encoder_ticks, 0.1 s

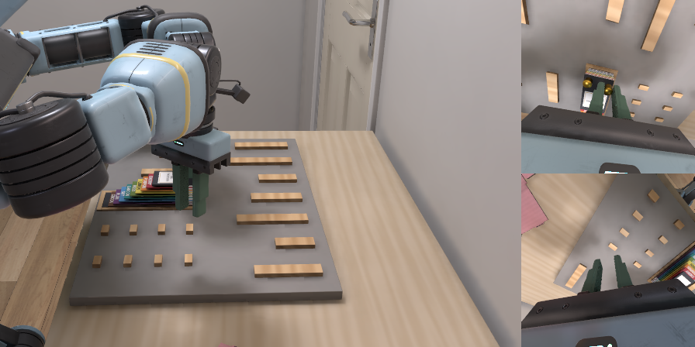R joints 149 37 -101 107 -70 89 20, 485 -158 929, -1 -1 -100, -74 68 1, 23. L joints 130 19 -84 97 96 -97 77, 495 42 892, 0 0 -100, -3 -100 0, 15. Torso joints 288. Base. Camera 473 -1041 1410, 12 89 -44, 99 -12 3
3740,2471,903,3262,1253,3065,2275,23,3530,2268,1094,3155,3143,939,2921,15,288,0,0,2048

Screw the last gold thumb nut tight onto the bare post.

3740,2471,903,3262,1253,3065,2275,22,3524,2268,1092,3158,3137,944,2922,8,288,0,0,2048
